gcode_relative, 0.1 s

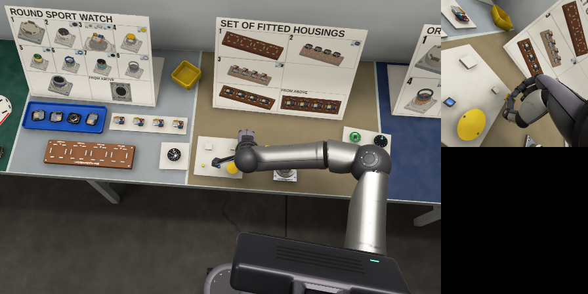R 501 42 35, 0 0 -100, 99 -12 0, 5, tips 15 25 91, 16 48 92, 5 38 55, -8 35 49. Base. Camera 65 110 1165, 36 0 -93, -3 -100 -1

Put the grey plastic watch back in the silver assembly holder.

G91 G1 X-8.9 Y-21.1 Z1.7 A0.0 B0.0 C0.0 S0.0
